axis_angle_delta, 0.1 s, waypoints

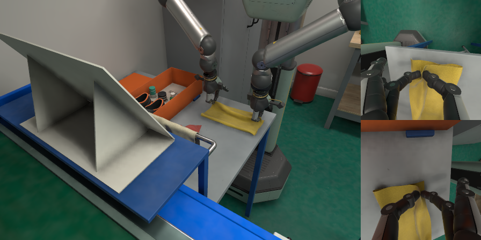R 384 -117 48, -28 0 -96, -96 4 28, 0, tips 0 -11 143, 23 84 143, 0 7 145, -23 87 141. L 397 117 44, -28 -1 -96, 96 -3 -28, 0, tips 0 11 143, 23 -79 145, 0 -7 144, -23 -84 143. Base. Camera 1274 372 711, -62 -49 -61, -59 80 -5

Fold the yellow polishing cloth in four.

right position: -0.9 0.0 -1.6; rotation: 0.00 1.00 0.00 1.2; thumb: 0.0 0.6 -0.2; index: 0.0 0.5 -0.4; middle: 0.0 -0.9 -0.4; ring: 0.0 0.3 -0.2
left position: -0.8 0.1 -1.3; rotation: 0.15 0.99 0.02 1.6; gripper: 0.0; thumb: 0.0 -0.5 -0.2; index: 0.0 0.0 0.0; middle: 0.0 0.7 -0.3; ring: 0.0 -0.5 -0.4
base: 0.0 0.0 0.1
